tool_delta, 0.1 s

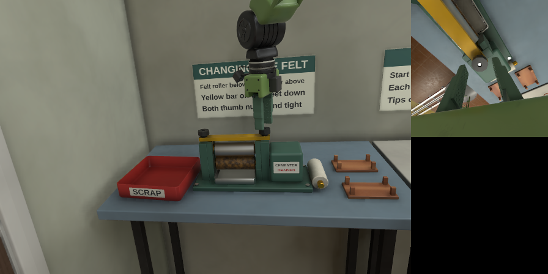R 131 251 764, 0 100 0, 55 0 83, 46. Base. Camera 411, -3 33 94, 100 9 0

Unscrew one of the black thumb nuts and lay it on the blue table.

R500500514500501500500 B500500500
